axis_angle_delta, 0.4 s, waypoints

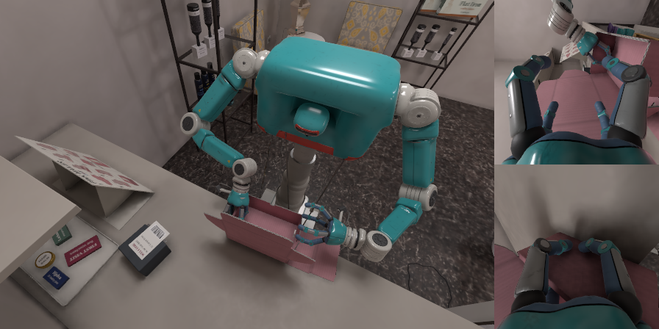R 430 -136 879, 59 9 -80, -64 66 -40, 21, tips 0 -17 121, 13 0 121, 0 17 121, -14 0 121. L 385 97 1009, 6 -100 -6, -73 0 -69, 96, tips 0 54 123, 54 0 123, 0 -55 123, -55 0 123. Base. Camera 745 63 1696, -56 -27 -79, -44 90 1

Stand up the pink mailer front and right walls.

right position: 0.1 0.0 -0.1; rotation: 0.23 0.96 0.17 0.5; gripper: 2.7; thumb: 0.0 -0.2 0.2; index: 0.7 0.0 0.2; middle: 0.0 0.4 0.3; ring: -0.7 0.0 0.2
left position: 0.1 0.0 0.0; rotation: 0.21 0.98 0.00 0.1; gripper: 9.6; thumb: 0.0 0.1 0.0; index: -0.1 0.0 0.0; middle: 0.0 0.0 0.0; ring: 0.0 0.0 0.0
